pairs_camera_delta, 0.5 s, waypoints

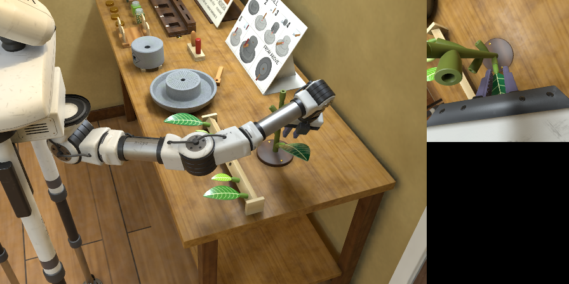R 239 -26 1445, -20 45 87, 98 10 18, 24. Base. Camera 1088, 1 -74 -68

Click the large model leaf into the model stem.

position x=-44 y=-49 z=-50 rotation rx=+1.7 ry=+16.1 rz=+13.5 | base forward=+0 left=+0 turn_left=+0.0
